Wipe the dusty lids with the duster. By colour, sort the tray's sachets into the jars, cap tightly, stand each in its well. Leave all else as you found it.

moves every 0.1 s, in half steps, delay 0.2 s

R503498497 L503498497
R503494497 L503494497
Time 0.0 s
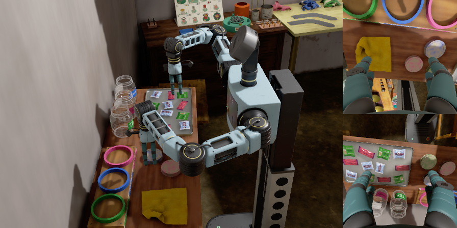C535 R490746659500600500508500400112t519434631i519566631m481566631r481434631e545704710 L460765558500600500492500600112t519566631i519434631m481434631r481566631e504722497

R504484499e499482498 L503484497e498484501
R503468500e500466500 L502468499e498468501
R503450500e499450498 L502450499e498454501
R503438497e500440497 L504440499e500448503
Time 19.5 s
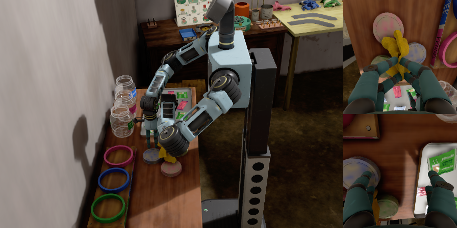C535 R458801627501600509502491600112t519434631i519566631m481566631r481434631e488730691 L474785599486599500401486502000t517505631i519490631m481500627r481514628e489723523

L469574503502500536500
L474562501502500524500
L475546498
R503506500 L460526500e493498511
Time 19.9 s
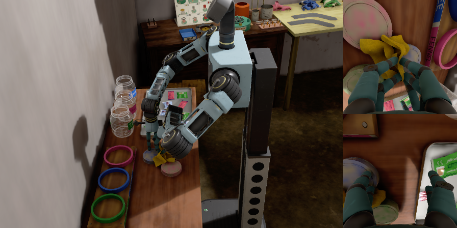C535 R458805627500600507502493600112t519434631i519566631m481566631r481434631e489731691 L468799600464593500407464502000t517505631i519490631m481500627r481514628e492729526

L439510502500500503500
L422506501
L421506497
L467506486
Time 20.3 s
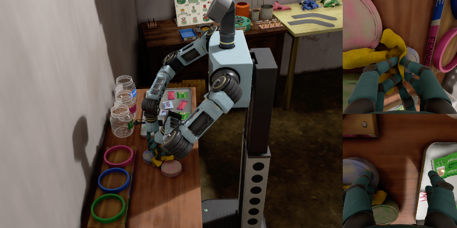C535 R459805627499600507502493600112t519434631i519566631m481566631r481433631e489731691 L460804600459591500409459502000t517505631i519490631m481500627r481514628e490729528

Rr500501501 L520504477
Rt500501501 L562506486
L575504502
Rt500502501r500502501 L534504513
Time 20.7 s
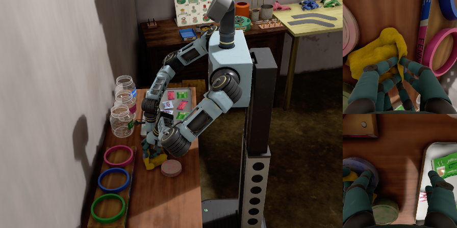C535 R458805627500600506502494600112t519433631i519566631m481566631r481433631e489731691 L454804599458591500409458502000t517505631i519490631m481500627r481514628e490728528

L482504513e487498516
L438504508
Rr500501500 L426504500
L468504488
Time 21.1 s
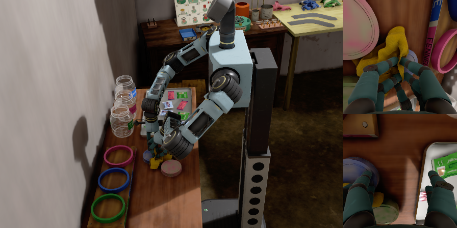C535 R459805627499600506502494600112t519434632i519566631m481566631r481434631e489731691 L461804600458591500409458502000t517505631i519490631m481500627r481514628e491730528

Rt500501500 L521504479
L563504488
Rt500501500 L574504503
L533504511
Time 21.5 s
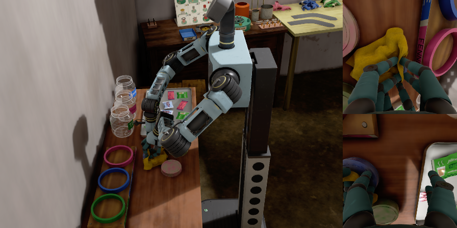C535 R458805627500600506502494600112t519434631i519566631m481566631r481434631e489731691 L454804599458591500409458502000t517505631i519490631m481500627r481514628e490728528

L479504513
L438504508e482488516
L426504500e482486513
L468504488e495488494
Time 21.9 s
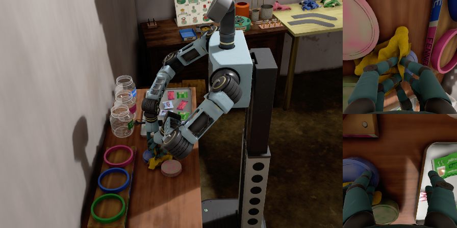C535 R459805627499600507502493600112t519434631i519566631m481566631r481434631e489731691 L461804599458591500409458502000t517505631i519490631m481500627r481514628e492730527

L523504478
L565504487
L579504503
Rr500502501 L562504510
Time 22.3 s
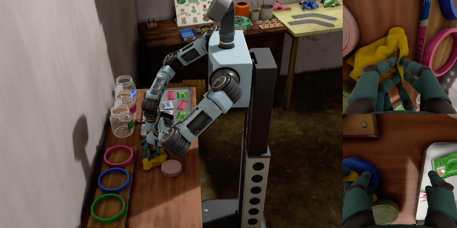C535 R458805627500600506502494600112t519434631i519566631m481566631r481433631e489731691 L454804599458591500409458502000t517505631i519490631m481500627r481514628e490728528

hold
hold
hold
hold
